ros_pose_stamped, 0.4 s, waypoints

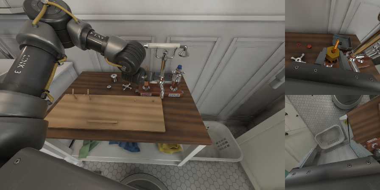R 472 -361 271, 0 0 -100, 0 100 0, 110. L 621 138 134, 85 -5 -53, -6 -100 0, 37. Base. Head 16 44. Camera 129 21 458, 69 20 -70, 28 -96 0
right_pose: {position: {x: 0.4724, y: -0.3606, z: 0.2706}, orientation: {x: 0.000, y: 1.000, z: 0.001, w: 0.001}}
right_gripper: {position: 0.1100}
left_pose: {position: {x: 0.6205, y: 0.1378, z: 0.1335}, orientation: {x: 0.874, y: -0.026, z: 0.485, w: 0.016}}
left_gripper: {position: 0.0367}
base: {forward: 0.0000, left: 0.0000, turn_left: 0.000}
head: {pan: 0.279, tilt: 0.771}

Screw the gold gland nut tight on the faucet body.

right_pose: {position: {x: 0.4722, y: -0.3596, z: 0.2712}, orientation: {x: 0.000, y: 1.000, z: 0.001, w: 0.002}}
left_pose: {position: {x: 0.6210, y: 0.1372, z: 0.1344}, orientation: {x: 0.873, y: -0.038, z: 0.486, w: 0.022}}
left_gripper: {position: 0.0206}
